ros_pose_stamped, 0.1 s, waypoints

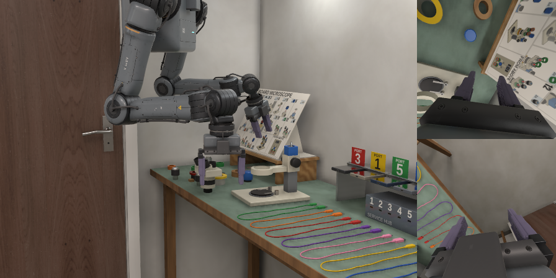R 270 -380 194, 0 0 -100, -96 -27 0, 94. L 311 359 219, 24 25 -94, 60 72 35, 50. Base. Camera 511 -1731 528, -20 97 -16, 98 20 0
right_pose: {position: {x: 0.2701, y: -0.3798, z: 0.1943}, orientation: {x: 0.796, y: -0.606, z: -0.001, w: 0.001}}
right_gripper: {position: 0.0940}
left_pose: {position: {x: 0.3106, y: 0.3594, z: 0.2186}, orientation: {x: 0.337, y: 0.925, z: 0.161, w: 0.073}}
left_gripper: {position: 0.0497}
base: {forward: 0.0000, left: 0.0000, turn_left: 0.000}

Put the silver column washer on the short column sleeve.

right_pose: {position: {x: 0.2696, y: -0.3796, z: 0.1943}, orientation: {x: 0.796, y: -0.605, z: -0.001, w: 0.001}}
left_pose: {position: {x: 0.2870, y: 0.3750, z: 0.2186}, orientation: {x: 0.380, y: 0.903, z: 0.187, w: 0.072}}
left_gripper: {position: 0.0567}
base: {forward: 0.0003, left: 0.0005, turn_left: 0.000}
